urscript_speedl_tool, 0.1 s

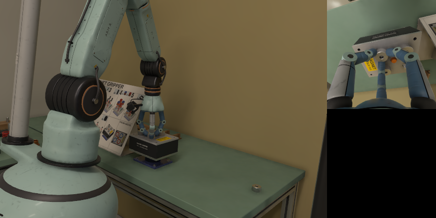R -30 349 1143, 1 100 1, -7 -1 100, 23, tips 0 -20 146, 17 9 146, -17 10 146. Base. Camera 472, 1 22 98, 100 -5 0

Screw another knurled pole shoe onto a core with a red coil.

speedl(in_tool([0.001, -0.002, 0.004, 0.02, 0.07, 2.16]), a=5)
rq_move(241)
set_thumb([0.000, 0.000, 0.000])
set_index([0.000, 0.000, 0.000])
set_middle([0.000, 0.000, 0.000])
set_base([0.000, 0.000, 0.00])
